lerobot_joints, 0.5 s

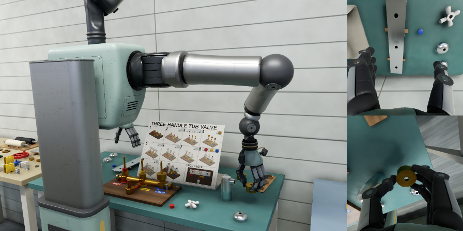R joints 89 89 -119 116 -64 -14 -130, 329 -475 83, -1 -3 -100, -43 -90 3, 39, tips 0 -26 145, 23 22 146, 0 30 148, -23 18 145. L joints 90 44 -107 95 -73 -2 46, 537 267 135, 1 0 -100, 8 100 0, 126, tips 0 76 145, 23 -73 146, 0 -74 147, -23 -75 147. Torso joints 823. Base. Camera -732 -697 545, 88 45 -17, 45 -89 -4
{"right_j1.pos": 89.4, "right_j2.pos": 88.7, "right_j3.pos": -118.5, "right_j4.pos": 116.2, "right_j5.pos": -64.4, "right_j6.pos": -14.0, "right_j7.pos": -130.0, "right_grip.pos": 31, "right_thumb_x.pos": 0.0, "right_thumb_y.pos": -26.4, "right_thumb_z.pos": 144.6, "right_index_x.pos": 23.0, "right_index_y.pos": 22.0, "right_index_z.pos": 145.8, "right_middle_x.pos": 0.0, "right_middle_y.pos": 30.0, "right_middle_z.pos": 147.6, "right_ring_x.pos": -23.0, "right_ring_y.pos": 18.2, "right_ring_z.pos": 145.1, "left_j1.pos": 90.3, "left_j2.pos": 44.4, "left_j3.pos": -107.3, "left_j4.pos": 95.2, "left_j5.pos": -72.6, "left_j6.pos": -2.0, "left_j7.pos": 45.7, "left_grip.pos": 100, "left_thumb_x.pos": 0.0, "left_thumb_y.pos": 75.6, "left_thumb_z.pos": 144.8, "left_index_x.pos": 23.0, "left_index_y.pos": -73.4, "left_index_z.pos": 146.5, "left_middle_x.pos": 0.0, "left_middle_y.pos": -74.1, "left_middle_z.pos": 146.6, "left_ring_x.pos": -23.0, "left_ring_y.pos": -74.5, "left_ring_z.pos": 146.6, "t1.pos": 823.5, "forward.pos": 0.0, "left.pos": 0.0, "turn_left.pos": 0.0}

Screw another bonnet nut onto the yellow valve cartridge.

{"right_j1.pos": 94.4, "right_j2.pos": 86.2, "right_j3.pos": -109.9, "right_j4.pos": 128.5, "right_j5.pos": -78.2, "right_j6.pos": -11.4, "right_j7.pos": -134.6, "right_grip.pos": 19, "right_thumb_x.pos": 0.0, "right_thumb_y.pos": -14.7, "right_thumb_z.pos": 141.1, "right_index_x.pos": 23.0, "right_index_y.pos": 18.2, "right_index_z.pos": 144.9, "right_middle_x.pos": 0.0, "right_middle_y.pos": 14.6, "right_middle_z.pos": 144.0, "right_ring_x.pos": -23.0, "right_ring_y.pos": 18.5, "right_ring_z.pos": 145.0, "left_j1.pos": 90.3, "left_j2.pos": 44.4, "left_j3.pos": -107.3, "left_j4.pos": 95.1, "left_j5.pos": -72.5, "left_j6.pos": -1.9, "left_j7.pos": 45.7, "left_grip.pos": 100, "left_thumb_x.pos": 0.0, "left_thumb_y.pos": 75.0, "left_thumb_z.pos": 145.5, "left_index_x.pos": 23.0, "left_index_y.pos": -73.5, "left_index_z.pos": 146.4, "left_middle_x.pos": 0.0, "left_middle_y.pos": -74.0, "left_middle_z.pos": 147.2, "left_ring_x.pos": -23.0, "left_ring_y.pos": -74.2, "left_ring_z.pos": 146.8, "t1.pos": 823.5, "forward.pos": 0.0, "left.pos": 0.0, "turn_left.pos": 0.0}
